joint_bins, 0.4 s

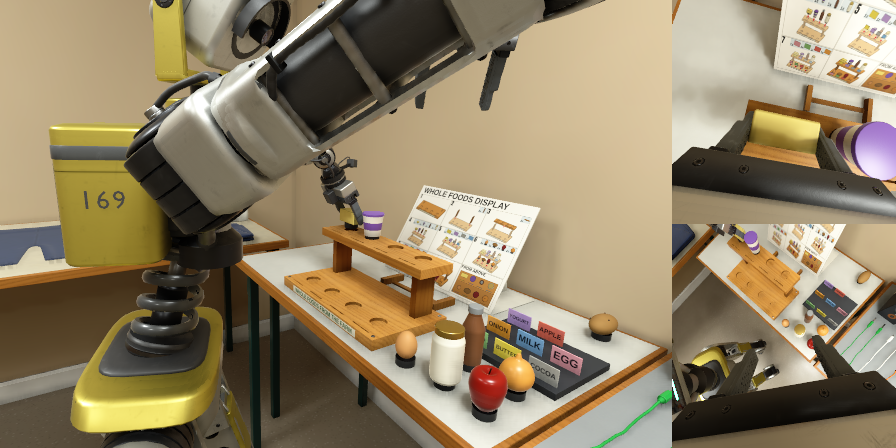R joints 127 40 -84 104 -52 80 -2, 363 -51 498, 13 48 -87, 97 -26 0, 76. L joints 106 103 -111 105 -108 58 27, 388 558 195, 47 17 -87, 34 -94 0, 75. Torso joints 449. Base. Camera 88 -593 462, 21 95 -24, 98 -21 3

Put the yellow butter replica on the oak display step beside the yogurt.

128 128 128 128 128 128 128 177 125 126 124 127 126 122 130 159 128 128 128 128
